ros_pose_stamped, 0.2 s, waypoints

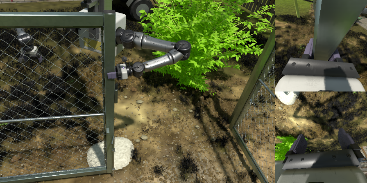R 366 -339 1044, -22 -9 -97, 37 -93 0, 94. L 376 270 1150, 56 -83 -9, -83 -56 0, 40. Camera 1358 825 1965, -72 -27 -64, -41 91 7
right_pose: {position: {x: 0.3662, y: -0.3392, z: 1.0442}, orientation: {x: 0.974, y: 0.189, z: -0.119, w: 0.024}}
right_gripper: {position: 0.0940}
left_pose: {position: {x: 0.3762, y: 0.2704, z: 1.1499}, orientation: {x: 0.652, y: -0.346, z: 0.595, w: 0.316}}
left_gripper: {position: 0.0400}

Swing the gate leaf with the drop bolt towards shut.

right_pose: {position: {x: 0.3659, y: -0.3386, z: 1.0440}, orientation: {x: 0.975, y: 0.188, z: -0.119, w: 0.023}}
left_pose: {position: {x: 0.3762, y: 0.2726, z: 1.1499}, orientation: {x: 0.652, y: -0.346, z: 0.596, w: 0.316}}
left_gripper: {position: 0.0600}
